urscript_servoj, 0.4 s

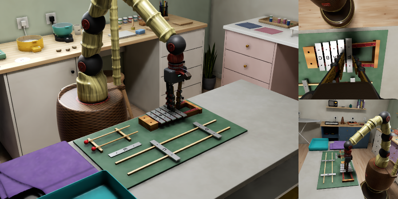R joints -17 12 8 109 0 51 -163, 520 153 65, 0 0 -100, 0 100 0, 28. Torso joints 26. Base. Camera 1610 -793 789, -72 54 -44, 60 80 -1
servoj([-0.3011, 0.2063, 0.1440, 1.8993, -0.0010, 0.8911, -2.8435])
rq_move(201)
set_torso([0.026])
set_base([0.000, 0.000, 0.0000])

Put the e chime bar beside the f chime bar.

servoj([-0.1429, 0.2004, 0.1365, 1.8766, 0.0004, 0.9276, -2.7448])
rq_move(189)
